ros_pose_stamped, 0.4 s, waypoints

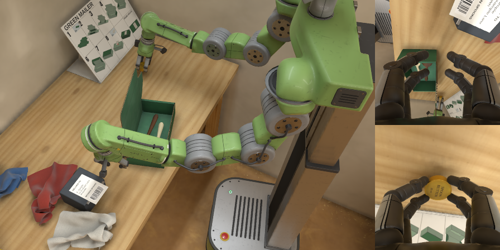R 646 -358 872, 18 0 -98, 0 100 0, 30, tips 19 -22 147, 18 24 146, -18 26 146, -18 -24 146. L 581 239 995, 2 -30 -95, 100 5 0, 30, tips 18 23 146, 18 -23 147, -18 -23 146, -18 22 147. Base. Camera 232 900 2113, 10 -61 -79, -98 -19 2
right_pose: {position: {x: 0.6462, y: -0.3583, z: 0.8715}, orientation: {x: 0.000, y: 0.996, z: -0.001, w: 0.089}}
right_gripper: {position: 0.0298}
right_thumb: {thumb_x: 0.0186, thumb_y: -0.0217, thumb_z: 0.1465}
right_index: {index_x: 0.0184, index_y: 0.0241, index_z: 0.1461}
right_middle: {middle_x: -0.0184, middle_y: 0.0256, middle_z: 0.1464}
right_ring: {ring_x: -0.0184, ring_y: -0.0236, ring_z: 0.1462}
left_pose: {position: {x: 0.5811, y: 0.2386, z: 0.9947}, orientation: {x: 0.683, y: 0.714, z: -0.105, w: 0.113}}
left_gripper: {position: 0.0298}
left_thumb: {thumb_x: 0.0181, thumb_y: 0.0231, thumb_z: 0.1461}
left_index: {index_x: 0.0184, index_y: -0.0227, index_z: 0.1466}
left_middle: {middle_x: -0.0184, middle_y: -0.0228, middle_z: 0.1463}
left_ring: {ring_x: -0.0184, ring_y: 0.0225, ring_z: 0.1467}
base: {forward: 0.0000, left: 0.0000, turn_left: 0.000}

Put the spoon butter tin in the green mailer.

right_pose: {position: {x: 0.5456, y: -0.3132, z: 0.9333}, orientation: {x: -0.007, y: 0.996, z: 0.001, w: 0.092}}
right_gripper: {position: 0.0148}
right_thumb: {thumb_x: 0.0183, thumb_y: -0.0121, thumb_z: 0.1433}
right_index: {index_x: 0.0184, index_y: 0.0117, index_z: 0.1422}
right_middle: {middle_x: -0.0184, middle_y: 0.0105, middle_z: 0.1419}
right_ring: {ring_x: -0.0184, ring_y: -0.0098, ring_z: 0.1420}
left_pose: {position: {x: 0.5802, y: 0.2388, z: 0.9951}, orientation: {x: 0.683, y: 0.714, z: -0.105, w: 0.113}}
left_gripper: {position: 0.0304}
left_thumb: {thumb_x: 0.0181, thumb_y: 0.0232, thumb_z: 0.1462}
left_index: {index_x: 0.0184, index_y: -0.0234, index_z: 0.1463}
left_middle: {middle_x: -0.0184, middle_y: -0.0231, middle_z: 0.1464}
left_ring: {ring_x: -0.0184, ring_y: 0.0231, ring_z: 0.1465}
